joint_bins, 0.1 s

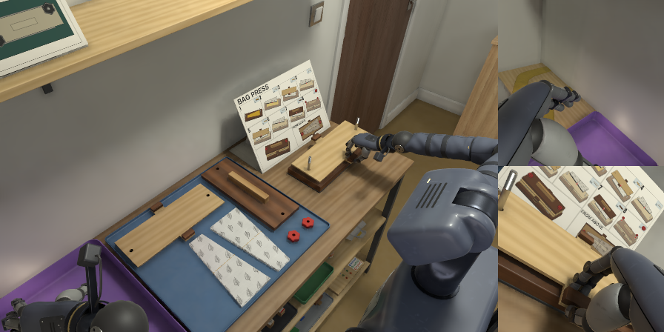R joints 74 102 -97 99 78 -14 14, 466 -587 63, 30 -3 -95, 95 -11 30, 16, tips 16 29 125, 25 59 126, 7 60 125, -11 43 56, -22 42 51. L joints 93 82 -53 111 62 -81 100, 535 447 421, 69 -33 -65, -48 -87 -7, 96, tips 15 12 123, 21 -106 124, 4 -106 125, -13 -107 122, -28 -104 102. Torso joints 625. Camera 66 488 1029, 47 -56 -68, -77 -64 -1

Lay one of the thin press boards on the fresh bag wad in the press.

128 128 128 128 128 128 128 50 128 127 128 129 129 128 128 129 128 128 128 128 128 128 128 128 128 128 128 128 128 128 255 128 128 128 128 128 128 128 128 128 128 128 128 128 128 128 128
